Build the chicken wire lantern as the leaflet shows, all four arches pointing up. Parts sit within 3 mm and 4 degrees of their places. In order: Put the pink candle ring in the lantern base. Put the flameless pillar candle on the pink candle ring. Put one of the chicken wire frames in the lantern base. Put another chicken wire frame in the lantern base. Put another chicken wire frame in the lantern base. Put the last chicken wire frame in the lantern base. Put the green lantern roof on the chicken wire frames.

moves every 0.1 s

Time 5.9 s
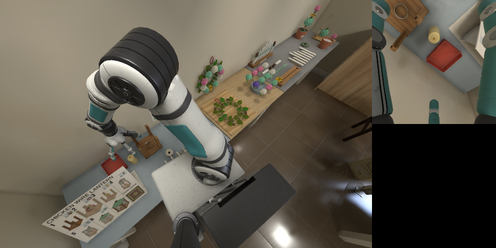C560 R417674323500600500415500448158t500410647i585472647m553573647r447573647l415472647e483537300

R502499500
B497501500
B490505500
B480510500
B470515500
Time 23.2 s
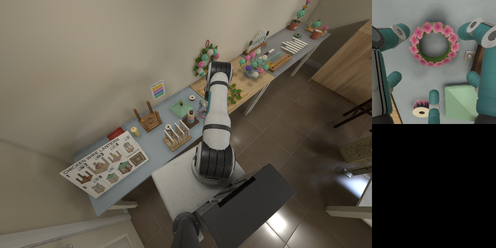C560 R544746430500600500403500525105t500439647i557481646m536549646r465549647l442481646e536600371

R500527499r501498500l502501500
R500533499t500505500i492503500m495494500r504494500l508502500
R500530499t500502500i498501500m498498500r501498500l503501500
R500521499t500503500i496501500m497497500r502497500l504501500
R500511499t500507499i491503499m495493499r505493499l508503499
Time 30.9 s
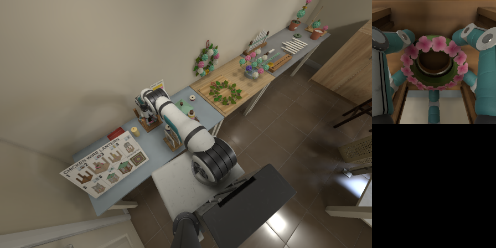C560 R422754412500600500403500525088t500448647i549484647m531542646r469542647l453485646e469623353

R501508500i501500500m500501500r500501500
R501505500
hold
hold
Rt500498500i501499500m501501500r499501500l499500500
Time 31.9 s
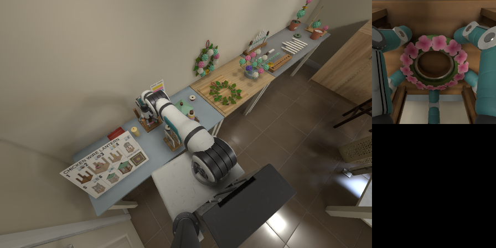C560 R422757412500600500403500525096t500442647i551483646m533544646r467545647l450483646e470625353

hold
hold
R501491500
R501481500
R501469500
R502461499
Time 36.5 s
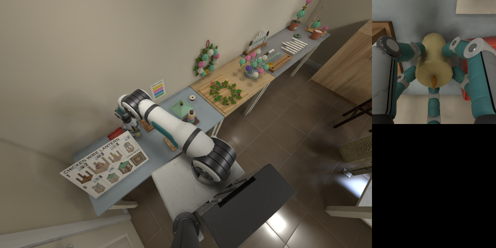C560 R397745381500600500403500525047t500467647i529490647m519526646r482524647l471491647e454609338

Ri500500499l502501500
Rt500506498i493503497m496494498r505493497l507502497
Rt500511496i486505494m492488495r509487494l513504494
Rt500514494i481506491m489484492r512483491l518506491
R502497500
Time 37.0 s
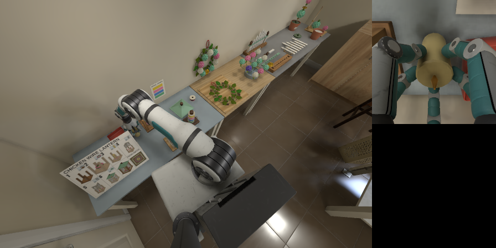C560 R397745381500600500403500525042t500470646i529491646m517524646r483522646l474491646e454609338

R502490499m490487493
R501482499
R501478500
R501479500
R501486500
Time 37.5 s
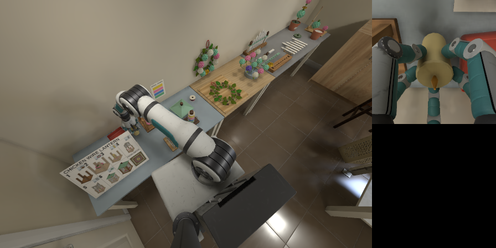C560 R397738381500600500403500525042t500470646i528491646m517524646r484522646l474491646e455602338

hold
hold
hold
R502489500
R502478500
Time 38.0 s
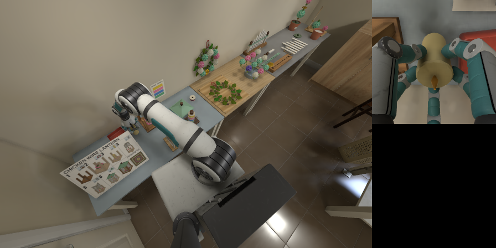C560 R398734381500600500403500525042t500470646i528491646m517524646r484522646l474491646e455600337

R501463500
R503453501
R506447505
R510447511
R515450518
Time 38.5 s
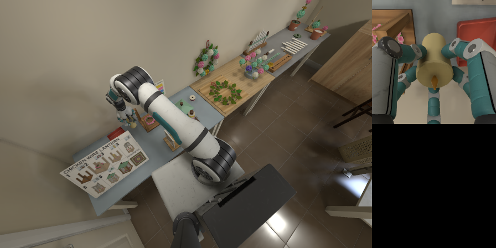C560 R400709385500600501403499525042t500470646i528491646m517524646r484522646l474491646e460581336

R520454525
R525461531t500510496i481505492r512486492
R528466535
R530471537
R530476538
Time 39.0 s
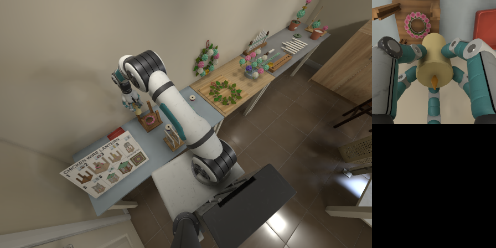C560 R414690402500600500403500525042t500470646i528491646m517524646r484522646l474491646e471571340

R528494535
R523512529
R514521516
R506520505
R502512499
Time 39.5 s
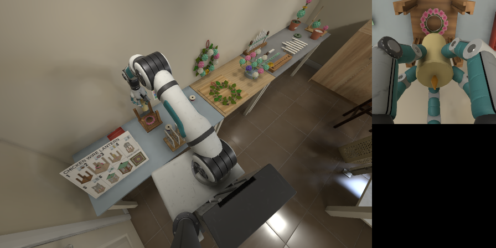C560 R421697412500600500403500525042t500470646i528491646m517523646r484522646l474491646e475576346

hold
hold
hold
R501507500
R501516500
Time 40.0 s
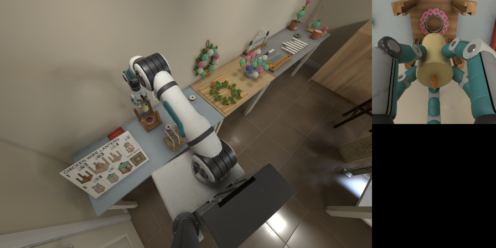C560 R421700412500600500403500525042t500470646i528491646m517523646r484522646l474491646e474577347

R501528500
R501537501
R502544500
R501545500
R501545499
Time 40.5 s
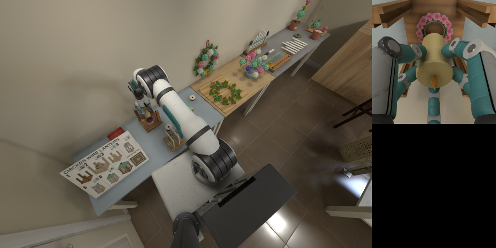C560 R421722413500600500403500525042t500470646i528491646m517523646r484522646l474492646e471592351

R501542499i480505491m490488493
R502534499
R502526499
R502518500
R501513500
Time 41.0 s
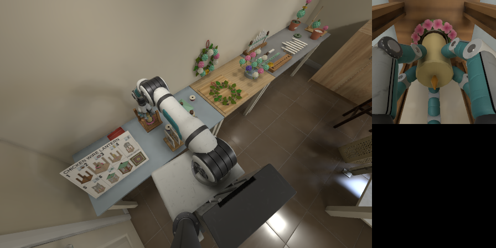C560 R421738413500600500403500525042t500470646i528491646m517524646r484522646l474492646e469606353

R501510500
R501509499
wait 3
Rt500508497i485504494m492491495r509489494l512504495
R501498500t500503499i495501498m497497498r503496498l504501498
Rt500499500i501500500m500501500r500501500l499500500
hold
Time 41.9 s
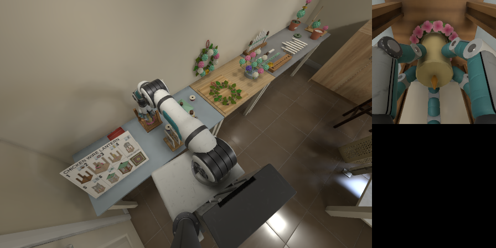C560 R421741413500600500403500525044t500469646i530490647m518525646r483523646l472491646e469610353

Rt500499500m500501500r500501500
Ri500499500m500501500r500501500l499500500
Rt500497500i502499500m502502500r499502500l497499500
Rt500494500i505498500m503504500r496506500l493498500
Ri506498500
Rt500497500i504499500
hold
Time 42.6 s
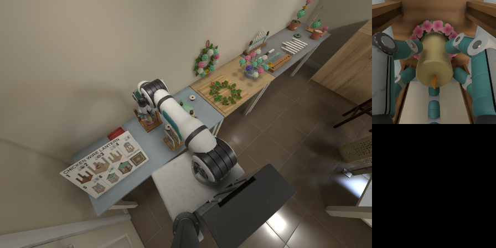C560 R421741413500600500403500525057t500463646i536488647m521529646r479529647l465489646e469610353

R502497499t500499500i502500500m502503500r498502500l497499500
R502490499
R501481500
R501469499t500499500
R501458499
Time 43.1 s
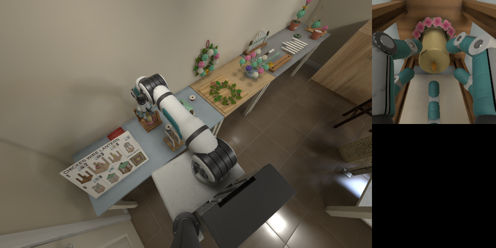C560 R421731412500600501403500525062t500461646i537488647m523532646r477531647l463488646e470603353

R502453500
R502455500
R502464500
R501475499
R501488499
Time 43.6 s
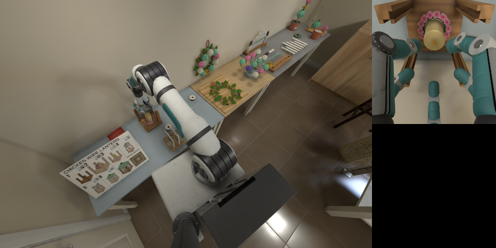C560 R421713413500600501403500525062t500461646i537488647m523532646r477531647l463488646e472587350

hold
R502499500
hold
hold
R501499499
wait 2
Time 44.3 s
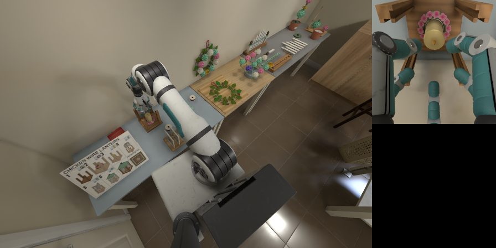C560 R421712413500600500403500525062t500461646i537488647m523532646r477531647l463488646e472586350

R501499499
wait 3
Rt500497501i504498501m501502501r498502501l496499501
Rt500485504i516495503m508512504r491512503l482494504
Rt500468505i542486501m519526505r481526504l457486501
Rt500459501i564479487m523532501r474536500l436479487
Rt500465497i559481480m522530497l442481480
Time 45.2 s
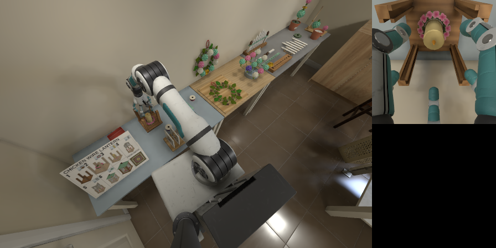C560 R421712412500600500403500525117t500433651i573476649m538553651r461553651l426476649e472586350

Rt500479495m515520495r486520495
Rt500488497i517494488r494509497
Ri507497494l493498494
Rt500497499i504499497
Rt500501500i502500499
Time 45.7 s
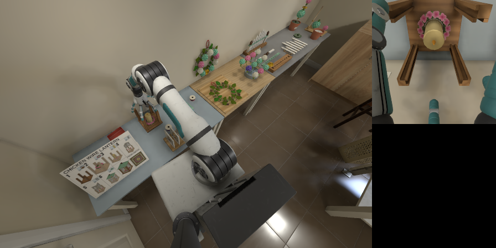C560 R421712412500600500403500525158t500409647i612463630m553573647r447572647l388464630e472586350

R502497499t500505500m498497500r502497500
R502492499t500508500m496494500r504494500
R504487497500498500500t500510500m494492500r506492500
R508484493500496500500t500511500m494491500r506492500
R514487486500494500500t500509500m494491500r506492500
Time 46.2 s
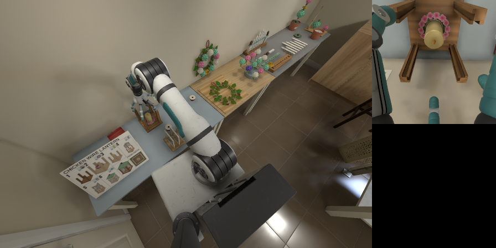C560 R423708411500600500402500522143t500420647i613464629m547564647r453564647l387464629e473582348

R519492480500491500500t500507500m493491500r506491500
R523497476500489500500t500505500m493491500r506491500
R524499475500488500500t500505500m493491500r506491500
R524500475499488500500t500506500m493491500r506491500
R524500475499488500500t500507500m493491500r507491500
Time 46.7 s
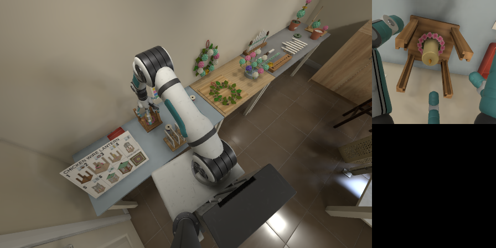C560 R433707399500600500400500503116t500430647i613464629m537551647r462552647l387464629e477569344

R524500475500488500500t500508500m493491500r507491500
R524499475500488500500t500508500m493490500r507491500
R524499475500487500500t500509500m493490500r507491500
R524500476500488500500t500508500m493490500r507491500
R524500475499488499500t500508500m493490500r507490500
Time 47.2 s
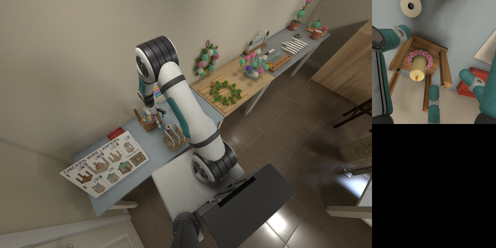C560 R445707386499600501402499479085t500443647i613464629m527538647r472539647l387464629e482560340

R524500475499488499500t500509500m493490500r507490500
R524500475500488500500t500510500m493490500r507490500
R525500475500488500500t500511500m493490500r507490500
R524500476500488500500t500512500m493490500r507490500
R524500475500488500500t500512500m495493500r507490500
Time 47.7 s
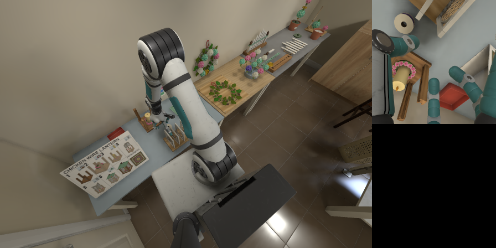C560 R458707373500600500409500458053t500458647i613464629m517524647r482525647l387464629e486553336

R524500475500488500500t500512499m496495499r504495499
R524500475500488500500t500511499m497496499r503496499
R521503478500490500500t500511500
R517507483500492500500t500502499r502498499
R512511489499494499500t500506497i498500502m495493497r505493497l503501503
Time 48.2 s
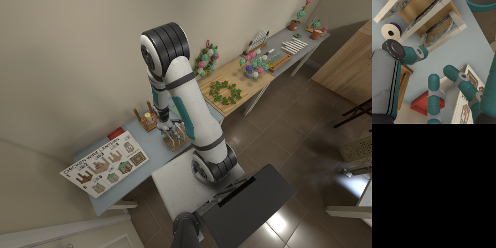C560 R468709361499600501420500441032t500474646i613464629m513518646r487518646l387464629e488550334

R506511495t500501500i500499500m500500501r501499500l500499500
R502508498t500502501m501501501
Rt500501502i501500499l499499499
Rm501501500
Rt500507497i499501501m496495497r504495497l502501502
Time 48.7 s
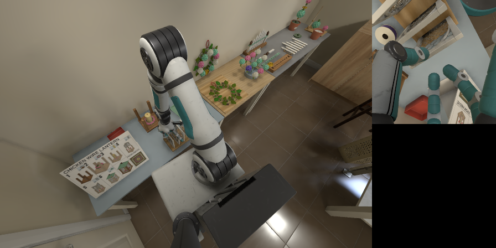C560 R470713359500600500421500439029t500476647i612464630m513517647r488517646l387463629e487552336

Rt500502500i501500499m500501500r499501500l500501500
Ri502499498m501501501
Rl499500499
R502499501
hold
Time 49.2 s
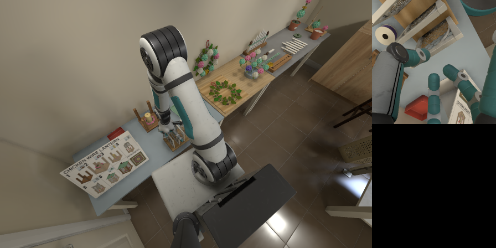C560 R470713359500600500421500439028t500478647i613463629m513517647r487518646l387464629e487552336

hold
hold
R501505499
R500511499t500502500m498498500r500500501
R500517499t500505500m497497500r502497501
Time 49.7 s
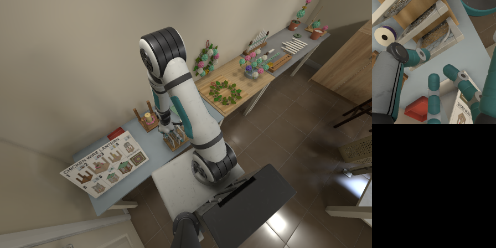C560 R470715360500600500421500439028t500478647i613463629m513517647r487518646l387464629e486554337

R501521499
R501519499t500503499m498497499r502497499
R501513499t500508496i497501503m495492496r505493496l505501504
R501507500501500501500t500503500i499500500m498497499r502497499l500499500
R502504499t500503501m498497500r502497500l499500500
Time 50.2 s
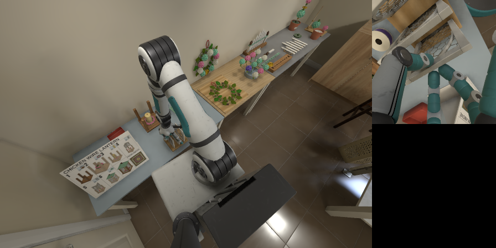C560 R469724359500600500421500439012t500487644i611464631m508511645r491512645l389464631e482561342

Ri501500498m499499502r501499502
Rt500503501m498498501r502498501
R501499500t500504500m497497500r503497500
Rt500505500m497496500r503496500
Rt500500499m500499500r503496500
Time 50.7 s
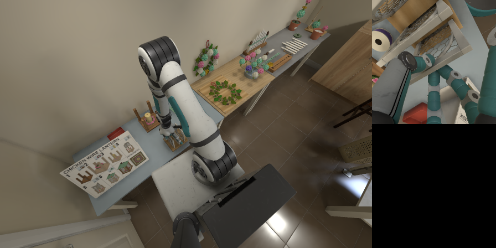C560 R469724359500600500421500439008t500488647i609465633m507510647r493510647l387464629e482562342

Rt500503498m498497498r502498498
Rt500511493i502499498m494491493r506492494l503501503
R501498500t500519488i499500500m489486489r509487489l506502505
R501491500t500522486i496501503m488484487r511485487
R502483499i495502504l506502505
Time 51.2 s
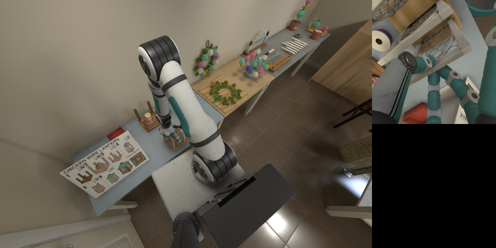C560 R469723359500600500421500439005t500490646i605466636m506508646r494509646l392465634e483561341

R502479499t500520487i497501503l506502505
R501480500i499500501l506502505
R501487500l506502504
Ri499500501l506502504
Rl505501503
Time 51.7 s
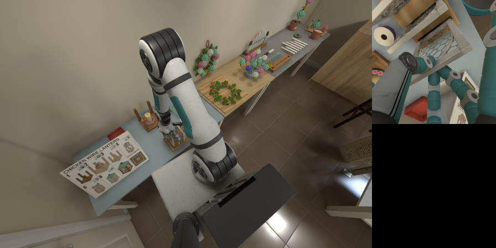C560 R469715359500600500421500439004t500490646i601467639m506508646r494509646l400468640e486554337

Rr511485489l506502504
R501497500
R501489500
R500480501500501500500
R497467504500505500500
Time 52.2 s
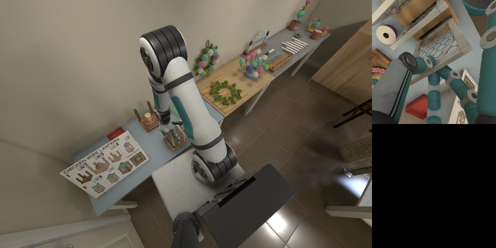C560 R469711359500600500421500439004t500490646i598468641m506508646r494509646l406470644e488551335

R493460509500510500500
R489466513499515500500
R486477516499518500500
R484484518500519500500
R484486518500519500500
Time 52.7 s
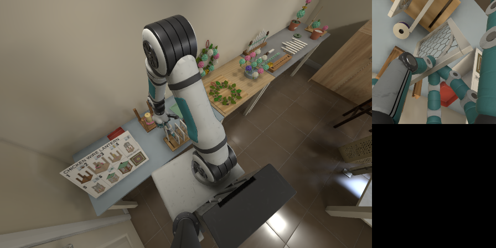C560 R462696367500600500407500463004t500490646i598468641m506508646r494509646l406470644e492544328

R484487518500520501500
R485487517500520501500
R485486517500519501500
R485486518500519500500
R485486518499519500500
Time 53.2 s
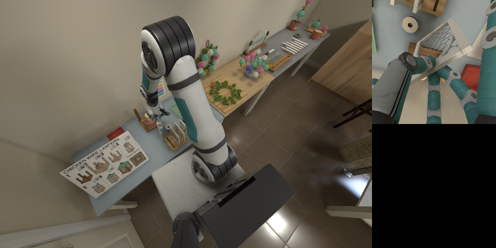C560 R453689377499600500400499499004t500490646i598468641m506508646r494509646l406470644e491545328

R485487518499519501500
R485486518500519501500
R485486517500519500500
R485486517500519500500
R485487518500519500500
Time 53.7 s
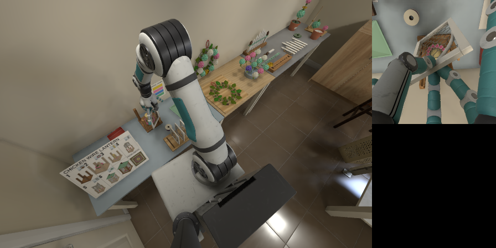C560 R444682386499600499406499534004t500490646i598468641m506508646r494509646l406470644e489547330

R484486518500519500500
R484486518500519501500
R485486517500519501500
R486486517500519500500
R486489517500519500500
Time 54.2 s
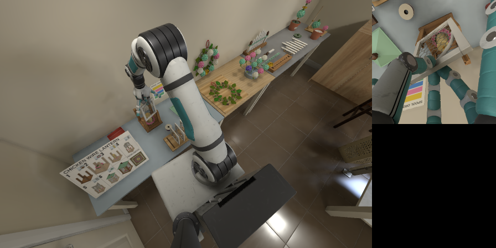C560 R435675396499600499424500565004t500490646i598468641m506508646r494509646l406470644e487550333

R486494516500517501500
R491505510500511501500
R497515504
R501512500500501500500
hold
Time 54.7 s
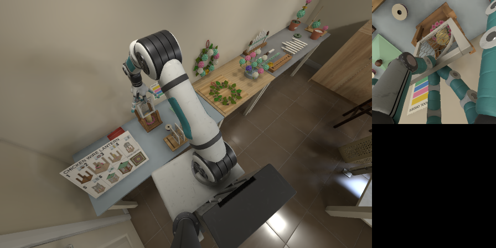C560 R431678401499600499437500578004t500490646i598468641m506508646r494509646l406470644e484555336

R502499499
hold
hold
hold
R502503500501500500500
R502507500501500499500
